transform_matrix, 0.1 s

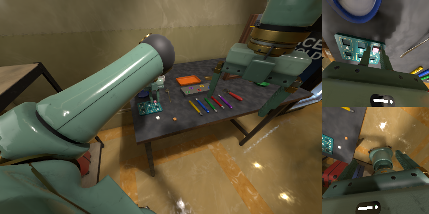R 475 13 1060, 0 0 -100, 0 -100 0, 110. L 576 358 826, -14 -21 -97, 79 -61 2, 27. Camera 196 48 1238, 59 42 -69, 58 -82 0
right matrix: 1.000 0.001 -0.002 0.475 0.001 -1.000 0.000 0.013 -0.002 0.000 -1.000 1.060; gripper: 0.110
left matrix: 0.593 0.793 -0.140 0.576 0.764 -0.609 -0.212 0.358 -0.253 0.019 -0.967 0.826; gripper: 0.027

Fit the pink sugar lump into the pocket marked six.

left matrix: 0.594 0.793 -0.138 0.576 0.764 -0.609 -0.212 0.358 -0.253 0.020 -0.967 0.826; gripper: 0.031
